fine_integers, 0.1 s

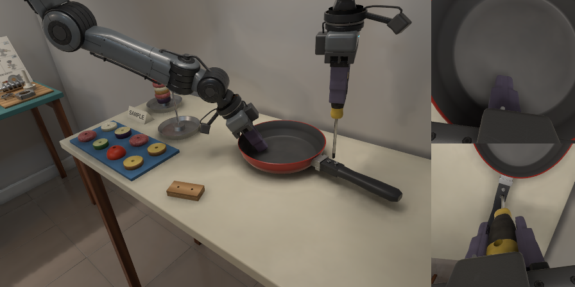R 496 -299 212, 0 0 -100, 85 52 0, 33. L 455 -103 21, 39 -33 -86, -65 -76 0, 0. Base. Camera -15 -672 475, 43 74 -51, 82 -56 -12
49559,-29934,21206,15359,27393,55,3289,45513,-10288,2141,26883,-9920,7416,0,0,0,0

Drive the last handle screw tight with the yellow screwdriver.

49467,-30368,21196,8672,30195,53,2301,45264,-10086,1545,26945,-9930,7300,0,-18,14,3
